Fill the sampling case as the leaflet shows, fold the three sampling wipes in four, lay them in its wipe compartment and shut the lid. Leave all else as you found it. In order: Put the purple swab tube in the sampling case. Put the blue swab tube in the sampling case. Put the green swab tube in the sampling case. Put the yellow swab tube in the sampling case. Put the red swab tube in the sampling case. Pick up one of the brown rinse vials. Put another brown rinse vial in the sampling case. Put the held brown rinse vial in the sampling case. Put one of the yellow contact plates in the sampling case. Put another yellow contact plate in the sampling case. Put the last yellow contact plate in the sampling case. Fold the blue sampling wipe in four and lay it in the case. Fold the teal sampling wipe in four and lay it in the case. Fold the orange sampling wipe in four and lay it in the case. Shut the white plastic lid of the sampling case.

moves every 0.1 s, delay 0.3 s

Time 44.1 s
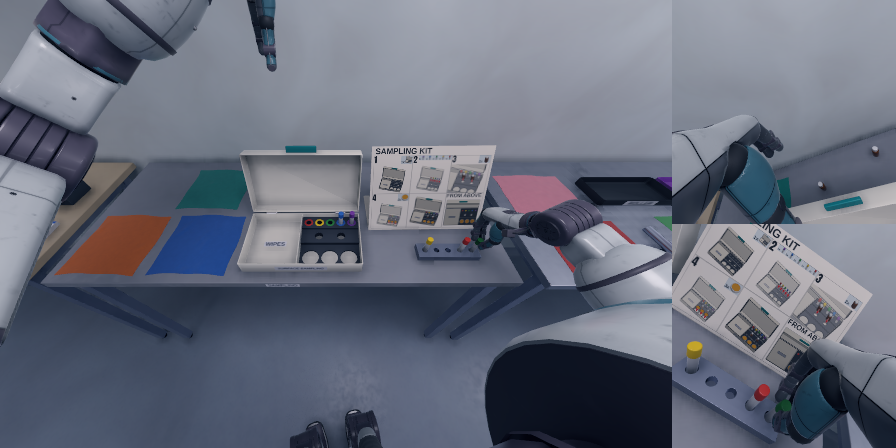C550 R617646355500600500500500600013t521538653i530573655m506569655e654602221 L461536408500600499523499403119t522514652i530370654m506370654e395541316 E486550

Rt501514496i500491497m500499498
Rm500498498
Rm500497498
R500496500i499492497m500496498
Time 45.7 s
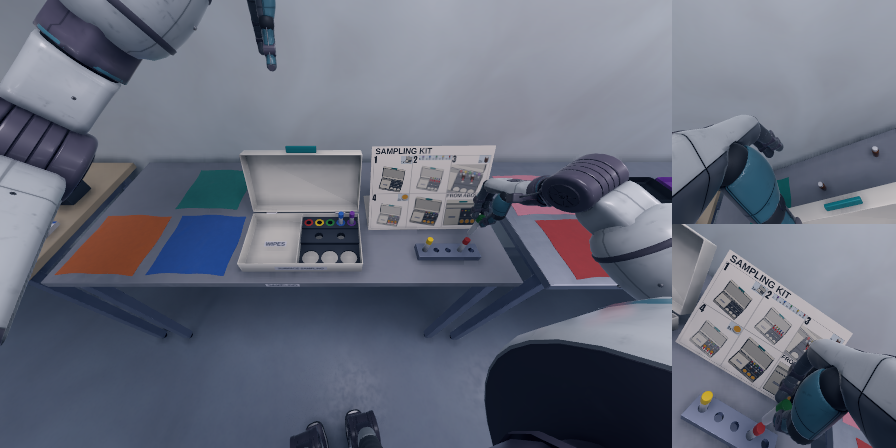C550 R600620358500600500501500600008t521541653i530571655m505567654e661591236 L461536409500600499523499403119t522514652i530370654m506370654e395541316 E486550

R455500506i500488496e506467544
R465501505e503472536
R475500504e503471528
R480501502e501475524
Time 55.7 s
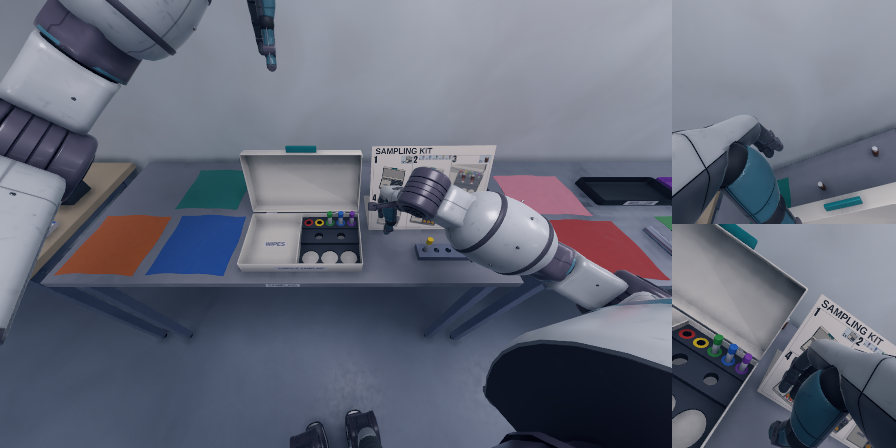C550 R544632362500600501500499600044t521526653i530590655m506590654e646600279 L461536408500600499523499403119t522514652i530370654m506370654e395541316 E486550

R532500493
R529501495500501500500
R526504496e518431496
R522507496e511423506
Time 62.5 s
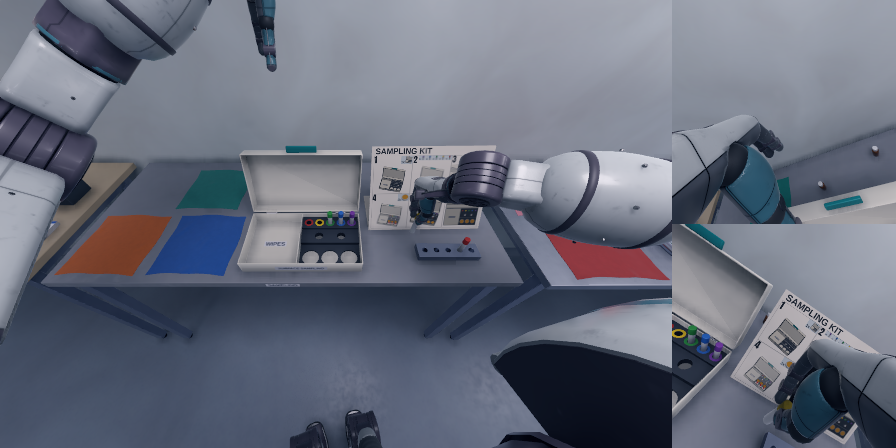C550 R554620359500600500501500600008t521542653i530569654m506572654e659560283 L461536408500600499523499403119t522514652i530370654m506370654e395541316 E486550

R453501508e460536539
R453501508t500509498i500494498m500495498e458533537
R453503508t500511497i500493497e456531534
R453500510t500509498i500494498e455526532
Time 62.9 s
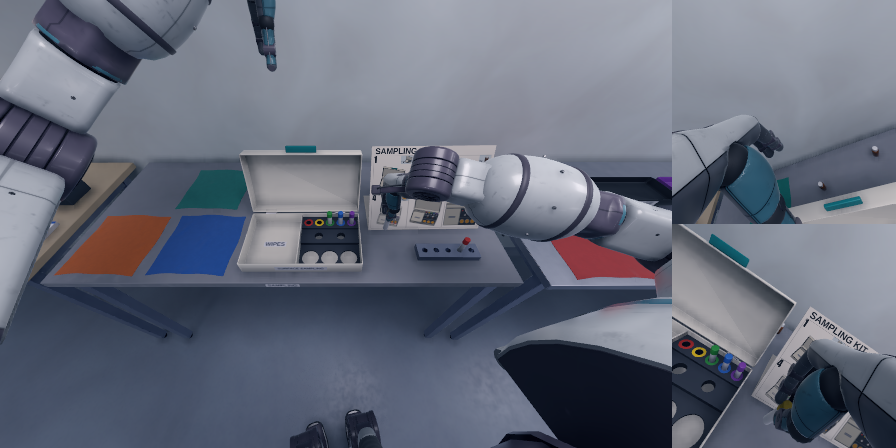C550 R534621364500600500501500600008t521542653i530569654m506572654e643579302 L461536408500600499523499403119t522514652i530370654m506370654e395541316 E486550

R454500509e454522530
R454502507e454520528
R453501508e454516526
R454501509e454513523
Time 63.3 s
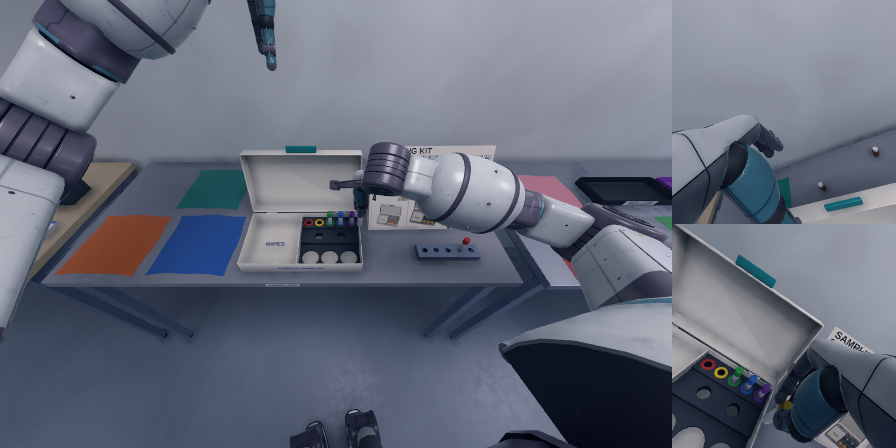C550 R513622368500600499501501600008t521542653i530569654m506572654e623591316 L461536409500600499523499403119t522514652i530370654m506370654e395541316 E486550

R456504512t501511497e456511520
R459509515t501510497e460510517
R470516524t501512496i499493497
R483524529t501513496i499492497m501494497
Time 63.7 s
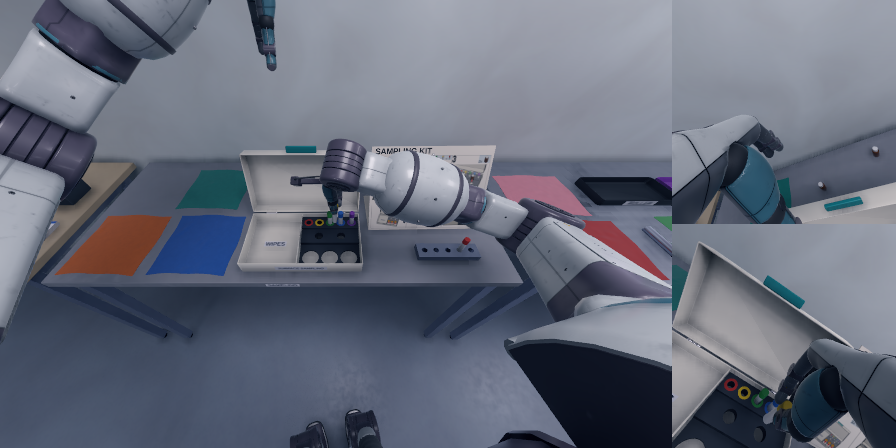C550 R494623372500600499501501600008t521542653i530569654m506572654e603597327 L461536409500600499523499403119t522514652i530370654m506370654e395541316 E486550

R494528525t501514496i499491497m501493497
R499528517
R501522508
R501514503
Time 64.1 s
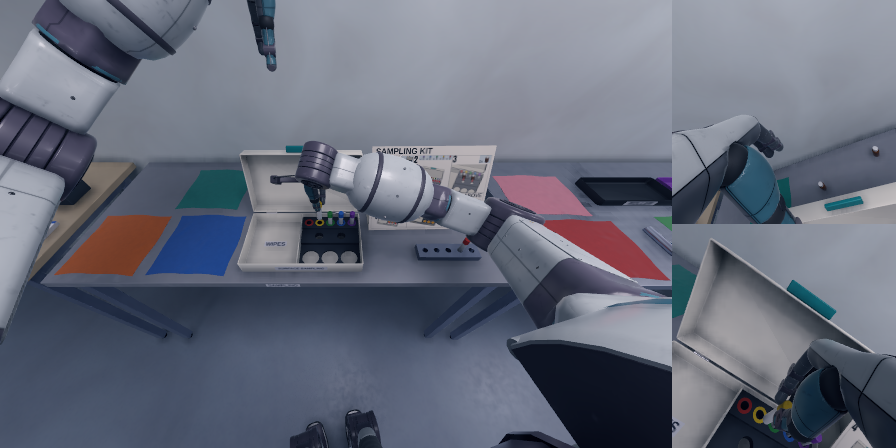C550 R484632382501600499501501600008t521542653i530569654m506572654e594601329 L461536408500600499523499403119t522514652i530370654m506370654e395541316 E486550

R501507501t501512496i500493497m500494497
Rt501510497i500495498m500495498e504498500
hold
hold
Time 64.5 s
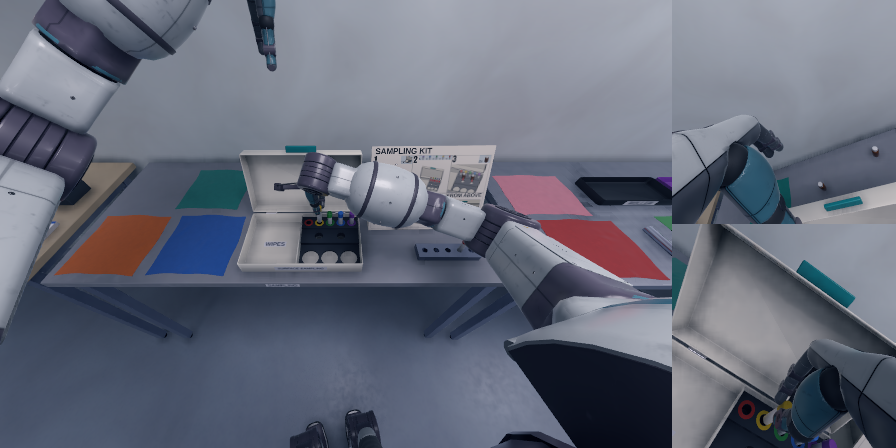C550 R484639385500600499501501600008t521542653i530569654m506572654e594603327 L461536408500600499523499403119t522514652i530370654m506370654e395541316 E486550

hold
R499500500
R499501500500500499500
R498502501
R498503501500500498500
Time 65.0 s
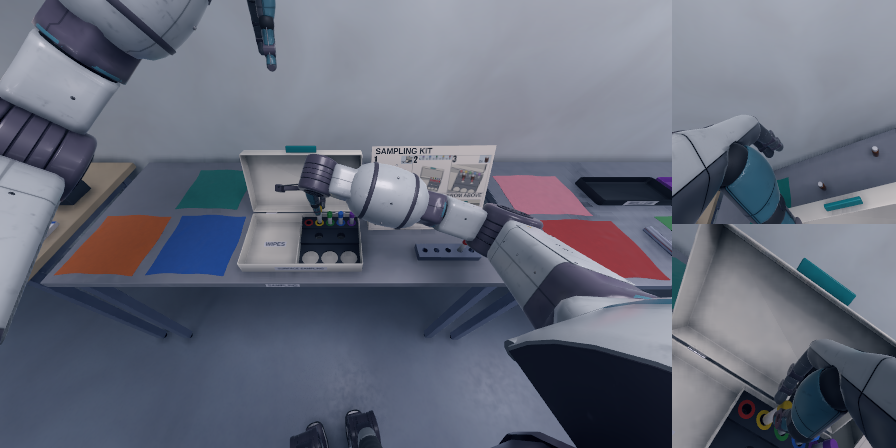C550 R484639385500600499501501600008t521542653i530569654m506572654e594602328 L461536408500600499523499403119t522514652i530370654m506370654e395541316 E486550

R498502501
R499501501
R500501501500500499500
hold
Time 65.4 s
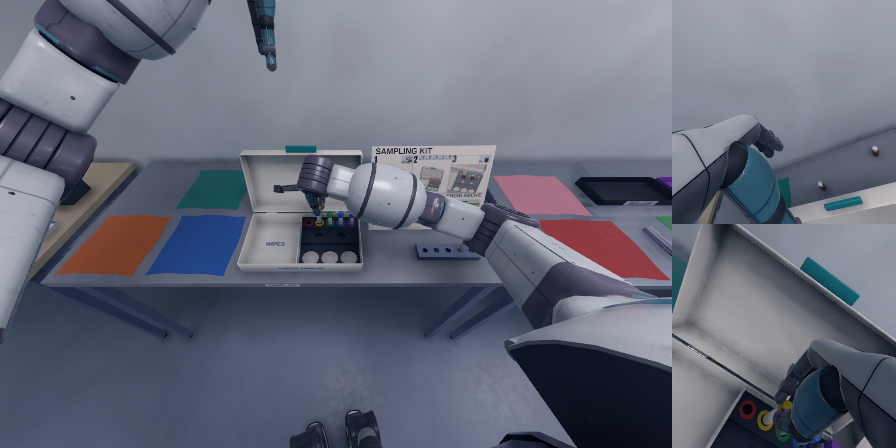C550 R484640385502600499501501600008t521542653i530569654m506572654e592603328 L461536408500600499523499403119t522514652i530370654m506370654e395541316 E486550

hold
hold
R500501500
R500502500
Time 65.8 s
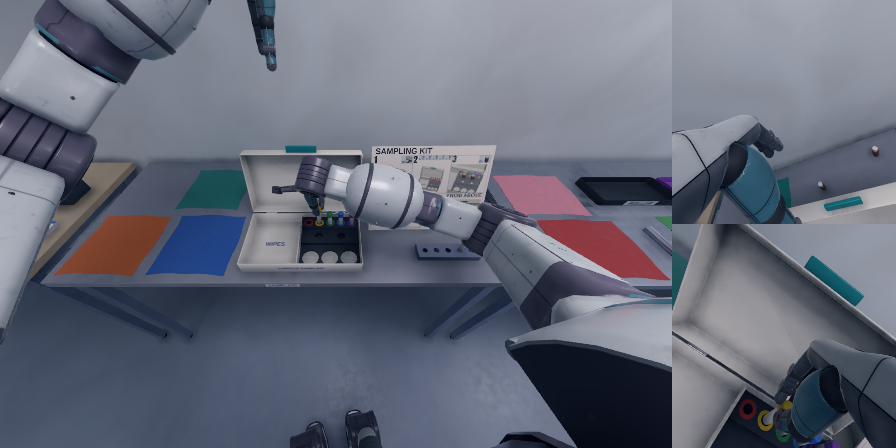C550 R484640385503600499501501600008t521542653i530569654m506572654e592603329 L461536408500600499523499403119t522514652i530370654m506370654e395541316 E486550

R500504500
R500504500
R500504500
R500504500
R500505500
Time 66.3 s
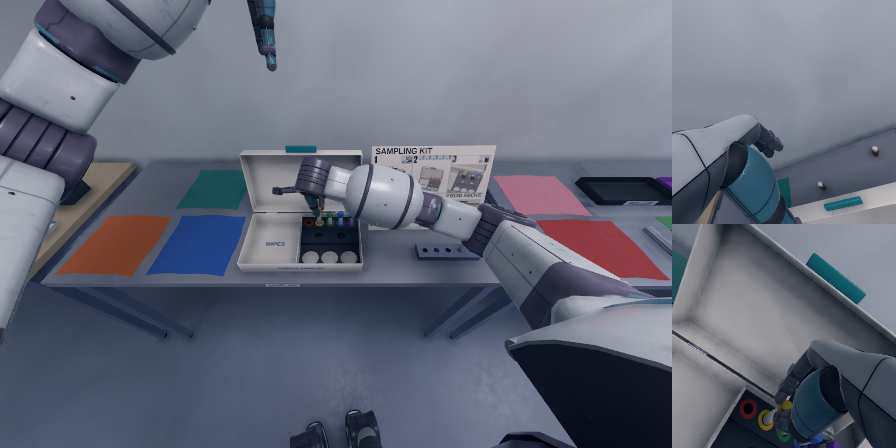C550 R484641385503600499501501600008t521542653i530569654m506572654e592603328 L461536408500600499523499403119t522514652i530370654m506370654e395541316 E486550

R500505500
R500504500
R499504500
R499504500
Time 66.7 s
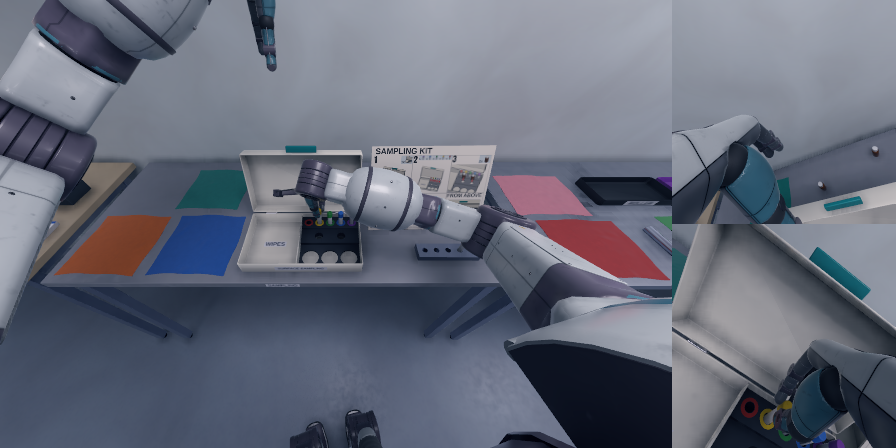C550 R484643386503600499501501600008t521542653i530569654m506572654e592604328 L461536408500600499523499403119t522514652i530370654m506370654e395541316 E486550

R500504500
R501504500
R500505500
R500505500
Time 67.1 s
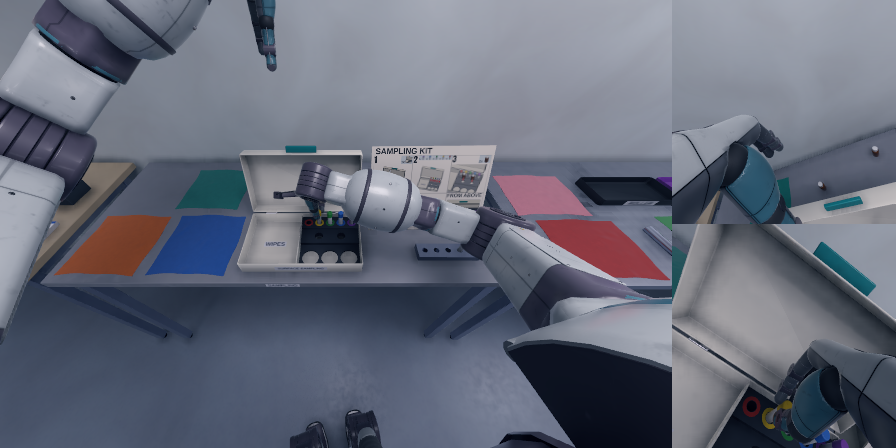C550 R483645386503600499501501600008t521542653i530569654m506572654e592605327 L461536408500600499523499403119t522514652i530370654m506370654e395541316 E486550

R500504500
R500504500
R500505500i499494497m501494497
R500500500t501512497i499492497m501493497
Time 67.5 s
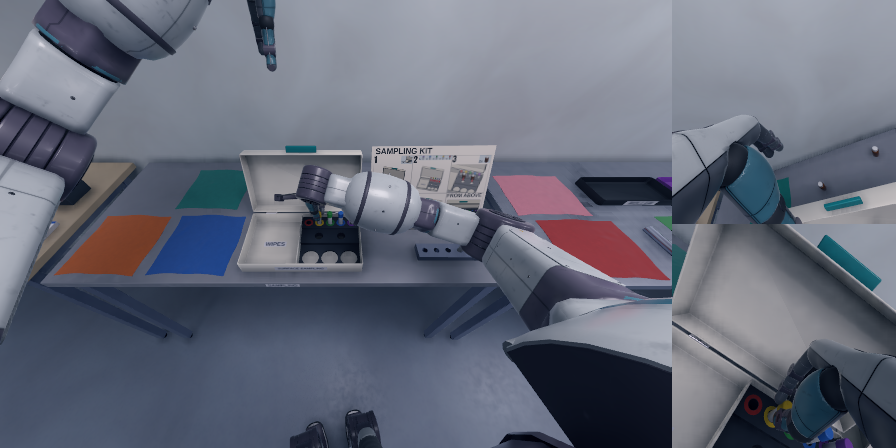C550 R484647386503600499501501600008t521542653i530569654m506572654e592605327 L461536408500600499523499403119t522514652i530370654m506370654e395541316 E486550

hold
hold
Rt501513496
hold
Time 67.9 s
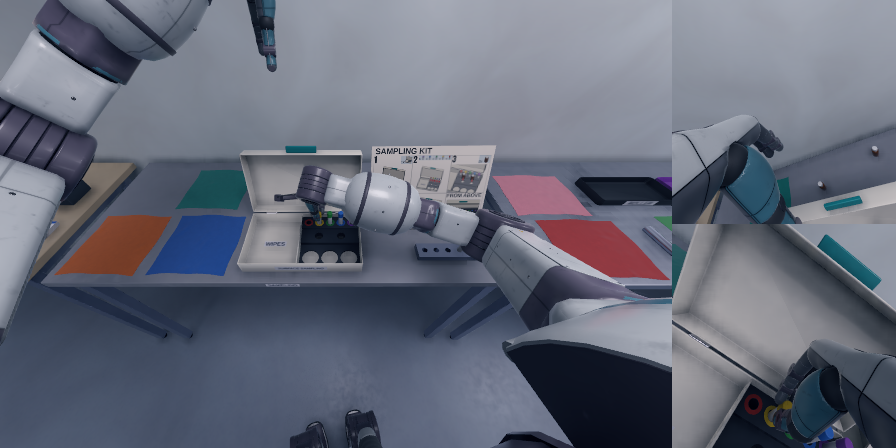C550 R483647386503600499501501600008t521542653i530568654m506572654e592606327 L461536408500600499523499403119t522514652i530370654m506370654e395541316 E486550

hold
Rt501508498i500495498m500496498
Rt500501500i500499500m500499500
R500500500t500499500i500501500m500501500
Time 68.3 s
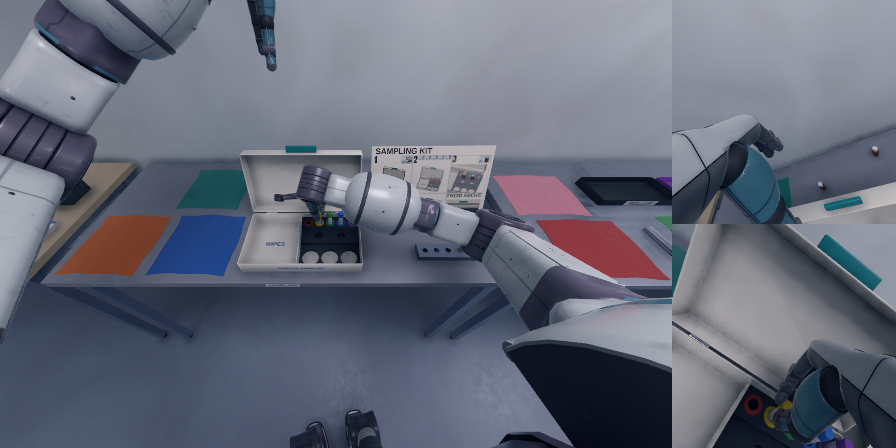C550 R483647386503600499501501600008t521542653i530569654m506572654e592606327 L461536408500600499523499403119t522514652i530370654m506370654e395541316 E486550

hold
Rt500499500i500501500m500501500
Rt500499500i500501500m500501500
Rt500496500i500505500m500504500
Rt500492500i500512500m500509500
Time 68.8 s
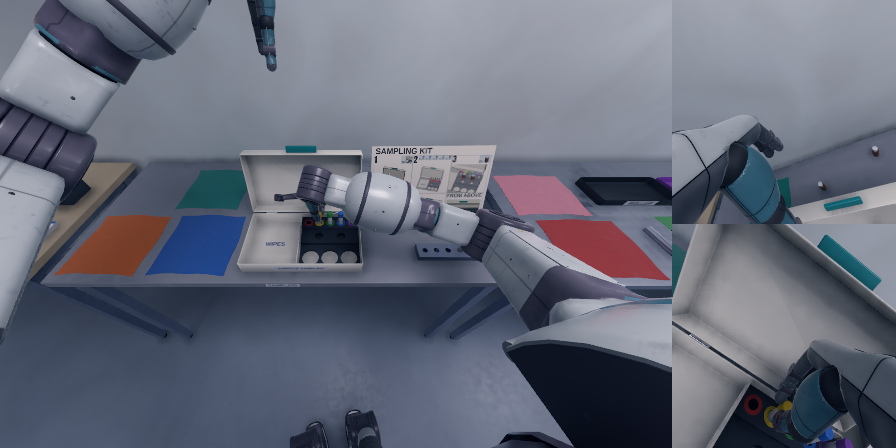C550 R484647385503600499501501600011t521540653i530570654m506574655e592606327 L461536408500600499523499403119t522514652i530370654m506370654e395541316 E486550

Rt501494500
Rt501498500i500507501m500504500
hold
hold
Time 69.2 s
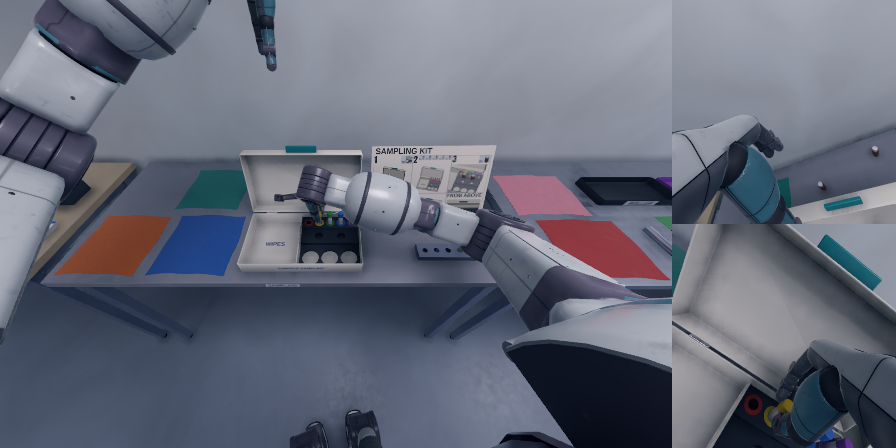C550 R484647385503600499501501600026t521534653i530579654m506581655e592606326 L461536408500600499523499403119t522514652i530370654m506370654e395541316 E486550

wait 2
R500496500
R500490500
R501481499
R504475497
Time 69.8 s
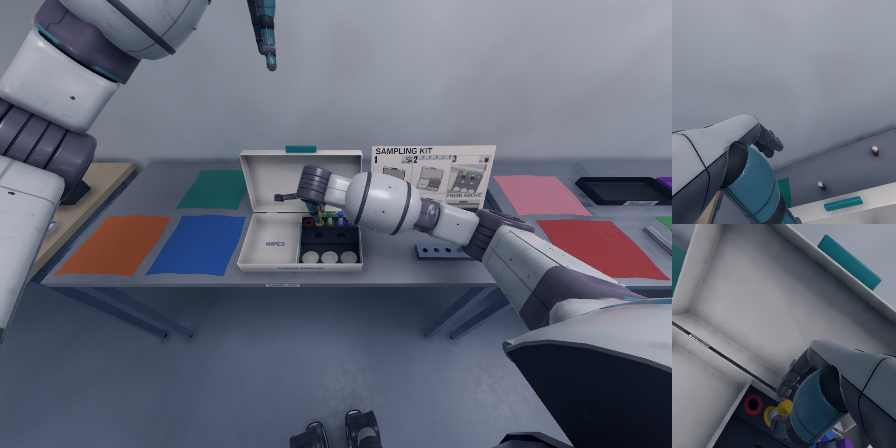C550 R483646385503600499501501600027t522534653i530582655m506582655e592605327 L461536408500600499523499403119t522514652i530370654m506370654e395541316 E486550

R516477489500499501500
R529485481e533491490
R538490477499500501500e540491485
R540492476499500502500t500499500i500501500m500501500e542491482
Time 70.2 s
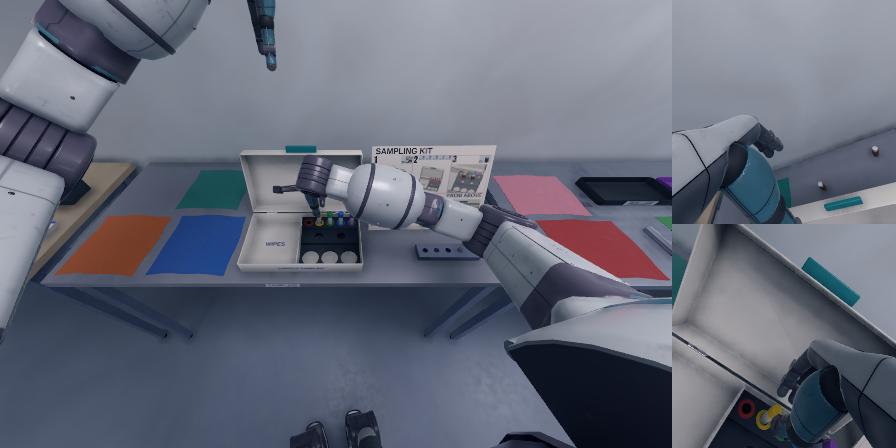C550 R487637383502600500501500600027t522535653i530582655m506581655e595603327 L461536408500600499523499403119t522514652i530370654m506370654e395541316 E486550

R540495477t500496500i500504500m500504500e544490479
R541496480t500492500i500508500m500508500e544487477
R543496485500500500500t500492500m500508500e544483476
R545499488e545480474
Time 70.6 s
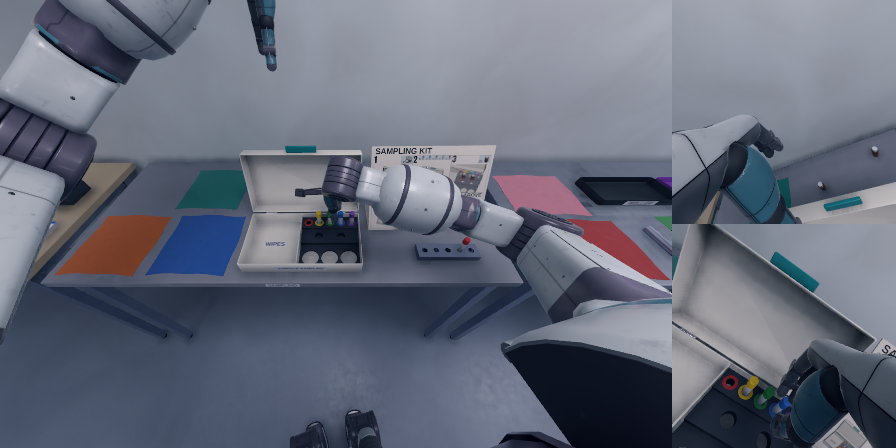C550 R503633373500600500500500600029t522534653i530583655m506583655e613599319 L461536408500600499523499403119t522514652i530370654m506370654e395541316 E486550

R546501491499500500500
R546500494
R545500494
R545501494
